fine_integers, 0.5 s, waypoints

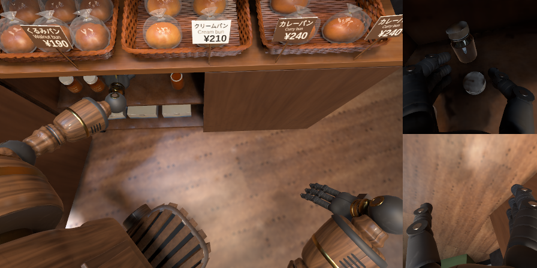R 579 -237 549, 0 0 -100, 0 100 0, 126, tips 0 -75 145, 23 74 147, 0 74 147, -23 74 147. L 418 701 447, 48 79 -37, 74 -60 -32, 62, tips 0 40 145, 23 -39 147, 0 -39 147, -23 -39 147. Camera 311 55 1254, 19 21 -96, 74 -68 0
57876,-23695,54862,0,-31412,3,12610,0,-7529,14510,2303,7362,14675,0,7362,14675,-2303,7362,14675,41754,70070,44675,-20158,-7073,-11199,6181,0,4044,14512,2303,-3907,14654,0,-3907,14654,-2303,-3907,14654

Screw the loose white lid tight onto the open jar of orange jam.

57881,-23686,54852,1,-31413,3,12610,0,-7528,14510,2303,7360,14675,0,7360,14675,-2303,7360,14675,42061,70555,41220,-20163,-7076,-11206,5952,0,3951,14475,2303,-3802,14656,0,-3802,14657,-2303,-3802,14657
